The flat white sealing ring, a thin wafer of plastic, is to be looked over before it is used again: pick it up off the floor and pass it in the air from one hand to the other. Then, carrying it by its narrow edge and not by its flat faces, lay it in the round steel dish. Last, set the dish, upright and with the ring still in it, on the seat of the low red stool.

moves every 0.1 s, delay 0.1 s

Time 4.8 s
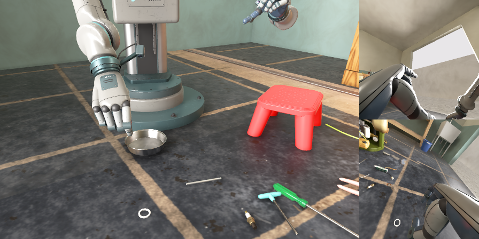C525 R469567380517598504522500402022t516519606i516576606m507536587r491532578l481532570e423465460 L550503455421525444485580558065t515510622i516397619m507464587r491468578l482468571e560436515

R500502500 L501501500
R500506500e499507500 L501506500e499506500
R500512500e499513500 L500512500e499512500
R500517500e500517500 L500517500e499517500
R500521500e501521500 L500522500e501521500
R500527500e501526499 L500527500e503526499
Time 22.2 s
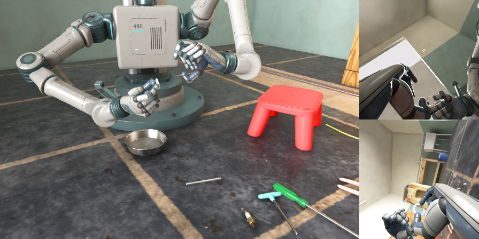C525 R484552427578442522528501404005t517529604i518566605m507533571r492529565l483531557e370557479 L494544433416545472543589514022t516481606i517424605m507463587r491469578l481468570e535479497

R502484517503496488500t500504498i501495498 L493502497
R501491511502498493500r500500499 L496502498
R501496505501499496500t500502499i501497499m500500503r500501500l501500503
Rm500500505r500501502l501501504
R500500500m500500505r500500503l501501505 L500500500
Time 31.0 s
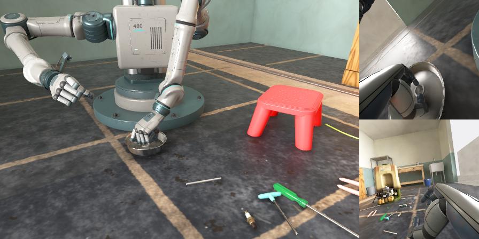C525 R435564424585552491516458411020t517520605i517575605m506536587r492531578l482533570e341526514 L466622458500600499584501555005t516471605i518435605m507467570r492471564l483469556e510493484

hold
Lt500497498i501504499r500500499
Lt499499499i500501499
Lt500501500i500499500r499500500
Lt499504500i499497500r499500500
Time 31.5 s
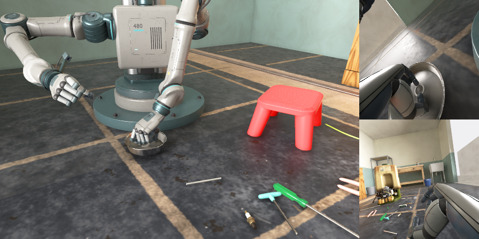C525 R435564424585552491516458411020t517520605i517575605m506536587r492531578l482533570e341526514 L466622458500600499584501555005t517471604i518434605m507467570r492472564l483469556e510493484

Lt499506502i499495501r500500499
Lt499504500i499495500m500500501r501500500l500500501
Lt501502499m500499508r500500503l500500502
Lt501500499m500498508l500501506
L500499500m500498509r499498508l500501507
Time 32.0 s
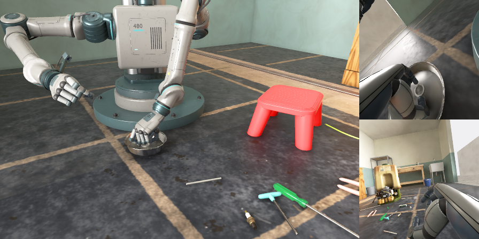C525 R435564424585552491516458411020t517520605i517575605m506536587r492531578l482533570e341526514 L466622458500600499584501555014t517477604i517429605m507467576r492472567l482469559e510493484

L500494500m500498508r500498507l500500506
L501487500m500498507r500499505l500499504
L501474501499501502500m499499505r500499503
L503463502497502505500m499499503r500499504l500498506
L511466504495504509500m500499502
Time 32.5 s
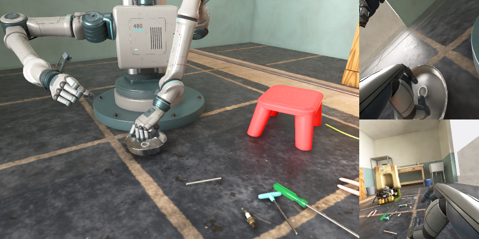C525 R435564424585552491516458411020t517520605i517575605m506536587r492531578l482533570e341526514 L466613458498600498584503554015t517476604i517428605m506464585r492470575l482469565e516485489

L518475506494505511500
L518486507495504509500
L514494505497503506500
L508499503
hold
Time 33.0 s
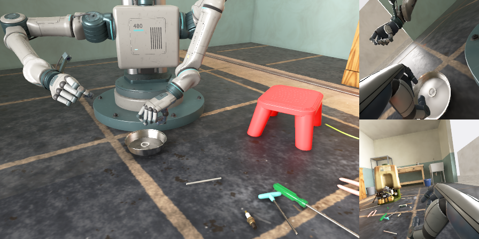C525 R435564424585552491516458411020t517520605i517575605m506536587r492531578l482533570e341526514 L473603461483598489586520547015t517476604i517428605m507464586r492469578l482468570e536484493

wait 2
Li500500501
Lt501502503i500496505m499498505r500500501l500500501
Lt501510511i498486512m498487520r499496514l500499506
Lt500521516i500475513m497467533r497477535l497491521
Lt497527513i503477508m498449529r495445540l491462534
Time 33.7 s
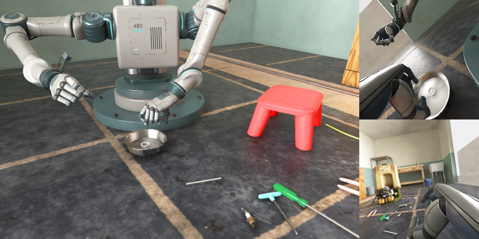C525 R435564424585552491516458411020t517520605i517575605m506536587r492531578l482533570e341526514 L473603461482598490586520547040t518487616i516413617m505450607r490463596l481466579e536485493

Lt497523507i505483502m499446516r497432524l491438523
Lt500512501i504492499r499451506l493446507
Lt502506500m501482500r501479498l497468494
Lt501502500r501493498l500488495
L500500500500500501500t498493500i500505502m500505499r500503499l500505502
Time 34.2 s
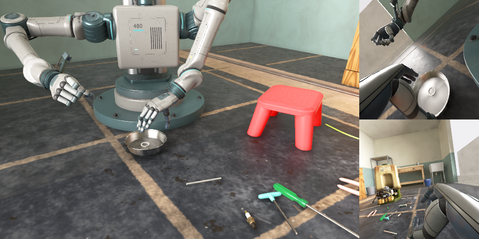C525 R435564424585552491516458411020t517520605i517575605m506536587r492531578l482533570e341526514 L473603461482598490586520547093t517509622i521396619m504396624r488397620l472402600e536485493

L502500500499501502500t498488500i500511503m500511499r500510499l500509504
L506501500499503504500t499489500i500511503m500510500r500511500
L512501499498506507500t500490500i500510502m500512500r500511500l500506502
L517502498497508510500t500489500i500509501m500512500r500511500l501507502
L521503498496510513500t499490500i500514501m500511500r500511500
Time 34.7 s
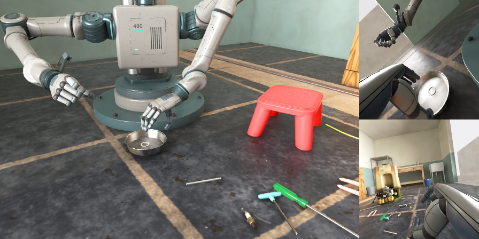C525 R435564424585552491516458411020t517520605i517575605m506536587r492531578l482533570e341526514 L476603460474596489587529541070t516495622i521410622m504410623r488410620l472412604e550492495

L522504499496511514500t499493500i500515501m500512500r500511500l500505502
L521505499497512514500t500494500i500513500m500512500r500511500l500505502
L520507499497513514500t500495500m500513500r500512500l500507502
L514513500496513514500t500494500i500507500m500506500r500506500l500510501
L507518499496512514500t500493500m500505500r500505500l500510501
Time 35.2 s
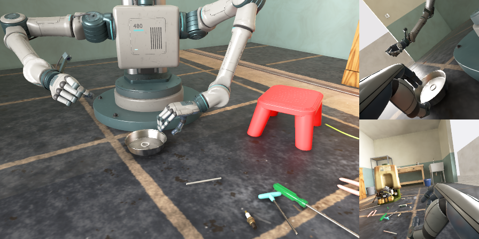C525 R435564424585552491516458411020t517520605i517575605m506536587r492531578l482533570e341526514 L486605459447585491582553520039t515483623i521428623m504430623r488429620l472422607e558505494

L500519499497511513500t500492500m500502500l500505500
L495517500497509511500t500500499i500502499l500503500
L493515500498505506500t500495498i500504499m500502499
L493515499499502503500t500495500i501500500m500500499
L495512499t500495500i500499500
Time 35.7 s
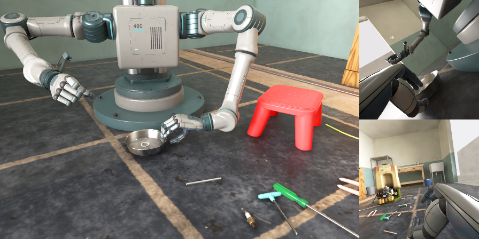C525 R435564424585552491516458411020t517520605i517575605m506536587r492531578l482533570e341526514 L484614459431572496572569504027t515476621i521434623m504433623r488432620l472430608e556521488

L497509500i500498500m500499500
L498505500m500500501
hold
hold
hold
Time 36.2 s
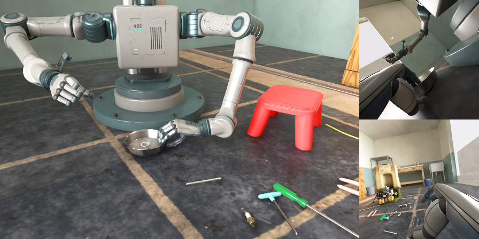C525 R435564424585552491516458411020t517520605i517575605m506536587r492531578l482533570e341526514 L483617459431572496572569504025t515472622i521432623m504433623r488432620l472430608e555524488

Lt500496500i500504500m500506500r500506500l500506500
hold
Lt500496500i500504500m500506500r500506500l500501500
Lt500496500i500504499m500506499r500506500
Li500504499m500506499r500506500
Lt500496500m500505500r500502499
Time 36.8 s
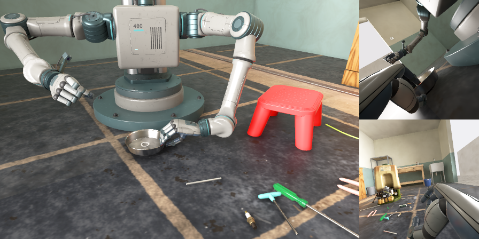C525 R435564424585552491516458411020t517520605i517575605m506536587r492531578l482533570e341526514 L483617459431572495572569504011t515466622i521439622m504442622r488440620l472432608e555523488

Lt500496500m500504500r500501499
Li500500501m500499500
Lt500496500
Li500501500
Lt499496500i500497500
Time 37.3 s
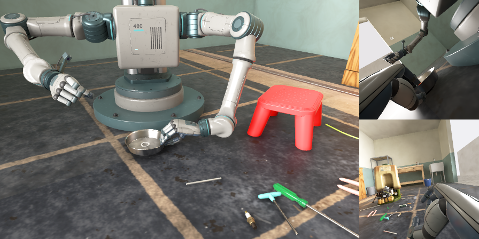C525 R435564424585552491516458411020t517520605i517575605m506536587r492531578l482533570e341526514 L483617459431572496572569504006t516461622i521439623m504442623r488439620l472431608e555523488

Lt499496500
Lt500496498i500504499m500501499r500502499l501501500
Lt502485493i500511498m500505498r500504499l501502500
Lt504475486i499516496m500508497r500505498
Lt504474484i499515495m500508496r501506498
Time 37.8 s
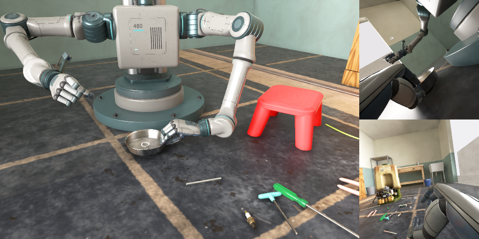C525 R435564424585552491516458411020t517520605i517575605m506536587r492531578l482533570e341526514 L483617459431572496572569504001t515458621i521441622m504444622r487440620l473432608e555523488

L500498500t504473485i499515495m501508497l500502500
L500494500t503476487i500512496m501506497r500502499e504497503
L500487500t503473485i500513495m501507497e505492504
L500481500500499501500r500501500l500501500e505485505
L504471501500496501500e511477511
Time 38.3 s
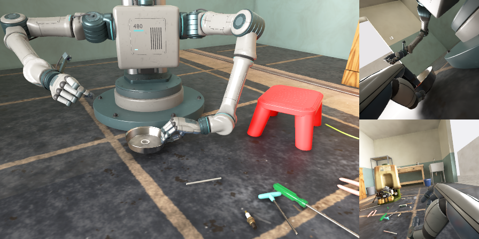C525 R435564424585552491516458411020t517520605i517575605m506536587r492531578l482533570e341526514 L483611459431572495572569505000t516457621i521443621m505445622r488442619l473434608e557519489

L512463505500493501500i499513496e519468521
L521459510499489501500e527465533
L530460515500485501500e532465545
L534462518500483502500
L536464519500483502500
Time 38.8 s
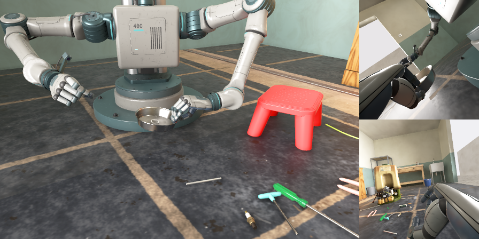C525 R435564424585552491516458411020t517520605i517575605m506536587r492531578l482533570e341525514 L496592465434573479569569521000t516458621i521444621m505445622r488442619l473434608e570501509

L537466520500483501500
L538469521500483501500
L541471522500482501500e492464543
L543475522500482501500e478460524
L546478522500482501500e470462508
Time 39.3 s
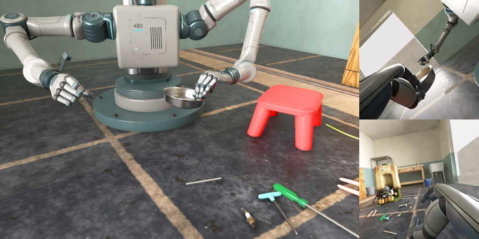C525 R435564424585552491516458411020t517520605i517575605m506536587r492531578l482533570e341525514 L518576475444572459558569543000t516458621i521444621m505445622r488442619l473434608e570481534

L548482523500482501500e469469499
L548485523500483500500e474478493
L550488523500482500500e479486489
L549491523500482500500e487494485
L550493524500482500500e494501483
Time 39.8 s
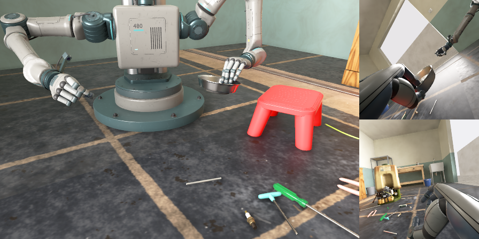C525 R435564424585552491516458411020t517520605i517575605m506536587r492531578l482533570e341526514 L544568487461572442539569560000t516458621i521444621m505446622r488442619l473435608e557470531

L549495523500483499500e500506483
L549498523500483499500e506510490
L549499523500482500500e512510501
L550500524500481500500e515509508
L551501524500481499500e515509510
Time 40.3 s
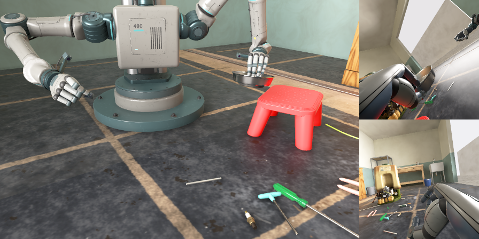C525 R435564424585552491516458411020t517520605i517575605m506536587r492531578l482533570e341525514 L574567500485572432514569571000t516458621i521444621m505445622r488442619l473435608e561474528

L550501523500482499500e514511508
L550502522500483499500
L550503522500483499500
L544507520500486499500
L537512517500490499500
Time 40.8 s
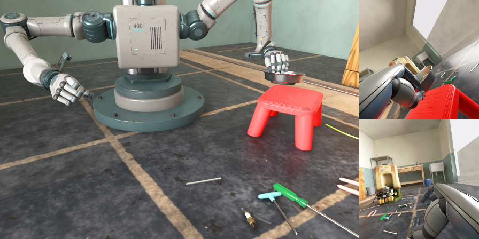C525 R435564424585552491516458411020t517520605i517575605m506536587r492531578l482533570e341526514 L597570511504572431494569572000t516458621i521444621m505446622r488443619l473435608e569481532

L526514511500494499500
L515512506500497499500
L507508502
hold
hold
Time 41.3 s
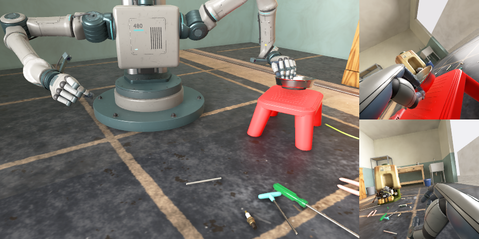C525 R435564424585552491516458411020t517520605i517575605m506536587r492531578l482533570e341526514 L605575514508572431491569572000t516458621i521444621m505446622r488442619l473435608e574487534

hold
L500499500499500499500
L500499500500500499500
L501501500505500499500
L501502499510500499500
L500502499512500499500
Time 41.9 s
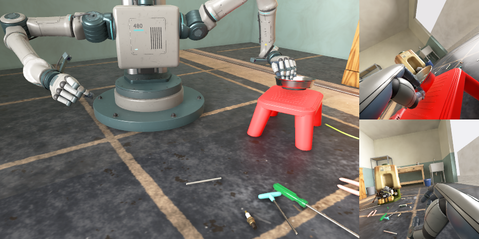C525 R435564424585552491516458411020t517520605i517575605m506536587r492531578l482533570e341526514 L605576514509576436491565576000t516458621i521444621m505446622r488442619l473435608e572486529

L500503498511500499500
L500504499507500499500
L500504500
L500504500
L500505500
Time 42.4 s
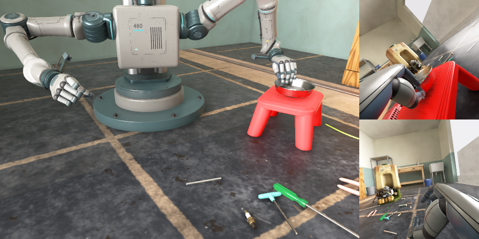C525 R435564424585552491516458411020t517520605i517575605m506536587r492531578l482533570e341526514 L605579514510584447492554584000t516458621i521444621m505445622r488442619l473435608e569486522

L500505500
L500499500
Lt502474485i499510497r500503499l500501500
hold
hold
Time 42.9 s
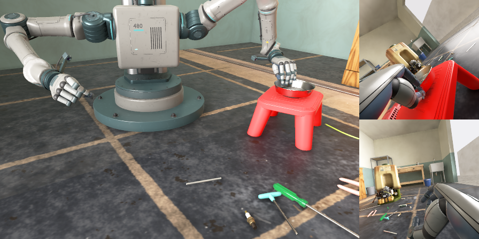C525 R435564424585552491516458411020t517520605i517575605m506536587r492531578l482533570e341526514 L605580514510584447492554584000t516458621i520444621m505445622r488443619l473435608e570487523

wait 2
L500500500500500500500t501477488i500509497m500506497r500502499l500501500
Lt500490496i500504499m500503499r500501500
Lt500501500i500499500m500499500r500499500l500499500
Lt500503500i500497501m500497500r500497500l500497500
Lt500504500i500496501m500495500r500496500l500494500
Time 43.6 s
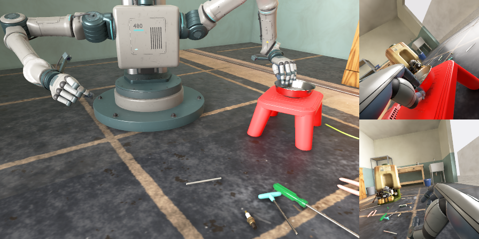C525 R435564424585552491516458411020t517520605i517575605m506536587r492531578l482533570e341526514 L605580514510584447492554584001t516459621i520443622m505444622r488442619l473435608e569486522

Lt500513500i500489501m500488500r500492500l500490500
Li500490501m500491501r500492500l500495500
Li500494500l500501500
Lm500498500
Li501501500
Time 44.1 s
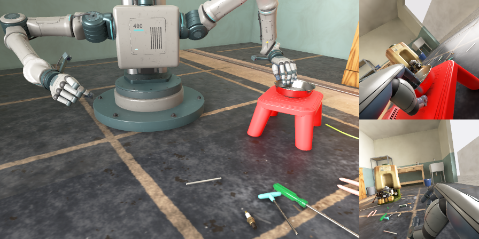C525 R435564424585552491516458411020t517520605i517575605m506536587r492531578l482533570e341526514 L605580514510584447492554584024t515472621i520432623m504433623r487433619l473429608e570487523

hold
L500496502
L500492505
L499486509499500500500
L498480513498500500500
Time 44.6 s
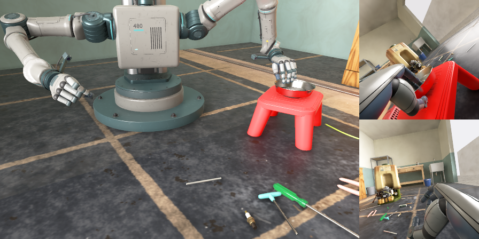C525 R435564424585552491516458411020t517520605i517575605m506536587r492531578l482533570e341526514 L605577515510584447492554584025t515473621i521433623m504432623r487432619l473430608e569485524

L497474519493500500500
L497470525487500501500
L497472527485501501500
L497475526486501501500
L497482520490501501500
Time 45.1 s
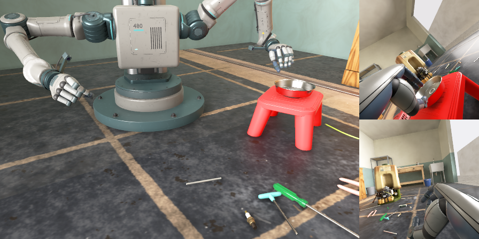C525 R435564424585552491516458411020t517520605i517575605m506536587r492531578l482533570e341526514 L603562527510573432492568573025t515473621i521433623m504432623r487432619l473430608e568478542

L498489513493500501500
L500495506
hold
L500500500
hold
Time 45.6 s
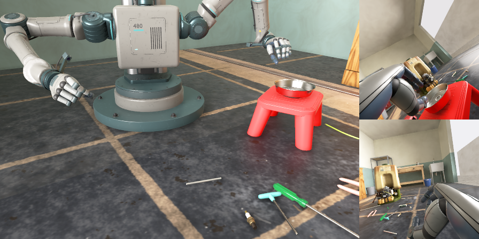C525 R435564424585552491516458411020t517520605i517575605m506536587r492531578l482533570e341526514 L603558531509567426491574566025t515473621i521433623m504432623r487432619l473430608e568477548

hold
hold
hold
hold
hold
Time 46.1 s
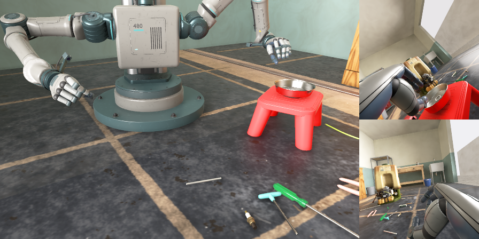C525 R435564424585552491516458411020t517520605i517575605m506536587r492531578l482533570e341526514 L603558531509567426491574566025t515473621i521433623m504432623r487432619l473430608e568477548

hold
hold
hold
hold
hold
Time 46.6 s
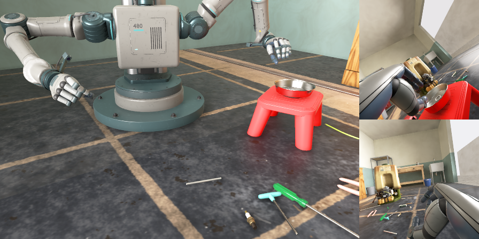C525 R435564424585552491516458411020t517520605i517575605m506536587r492531578l482533570e341526514 L603558531509567426491574566025t515473621i521433623m504432623r487432619l473430608e568477548

done
